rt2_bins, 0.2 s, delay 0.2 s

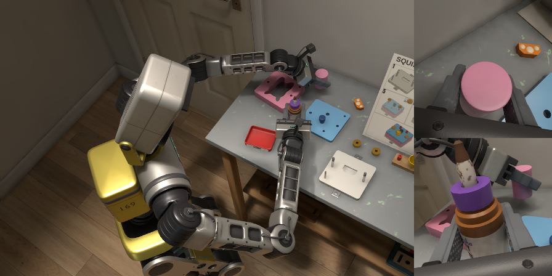R 541 116 106, 50 86 -10, 87 -50 0, 43. L 706 207 70, 74 -24 -63, -31 -95 0, 43. Base. Camera 100 -748 1409, 8 56 -82, 92 -35 -15

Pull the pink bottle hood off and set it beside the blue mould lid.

0 128 128 128 128 128 128 181 128 128 122 128 129 128 181 128 128 128
